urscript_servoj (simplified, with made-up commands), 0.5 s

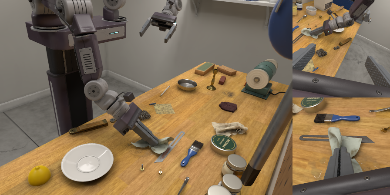R joints 11 83 77 131 37 19, 646 -183 918, 72 32 -61, 41 -91 0, 2. L joints 32 35 124 64 72 26, 382 124 1180, 21 -87 -44, -96 -27 8, 110. Torso joints 835. Camera 949 -641 1395, -53 69 -49, 77 63 6
right: servoj([0.1977, 1.4469, 1.3490, 2.2905, 0.6502, 0.3255])
right: rq_move(250)
left: servoj([0.5551, 0.6084, 2.1667, 1.1157, 1.2586, 0.4579])
left: rq_move(0)
set_torso([0.835])

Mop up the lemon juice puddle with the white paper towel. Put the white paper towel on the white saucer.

right: servoj([0.1667, 1.4415, 1.3724, 2.3415, 0.6541, 0.2964])
right: rq_move(249)
left: servoj([0.5551, 0.6086, 2.1658, 1.1155, 1.2591, 0.4587])
